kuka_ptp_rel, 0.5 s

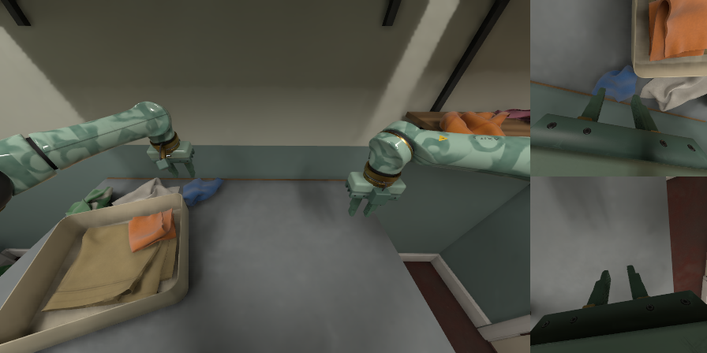R joints 111 52 -110 108 -114 95 30, 466 -260 168, 0 0 -100, -8 -100 0, 31. L joints 97 40 -90 76 112 -96 67, 617 274 182, 21 0 -98, -2 100 -1, 46. Torso joints 330. Base. Head 0 40. Camera 155 1 555, 77 0 -64, 0 -100 0

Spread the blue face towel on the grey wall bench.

R: PTP_REL {A1 -0.01, A2 -0.08, A3 0.00, A4 -0.08, A5 0.01, A6 0.01, A7 -0.01}
L: PTP_REL {A1 -1.72, A2 -1.89, A3 0.25, A4 -1.88, A5 -3.25, A6 3.01, A7 -0.91}
L: GRIP(59.9)
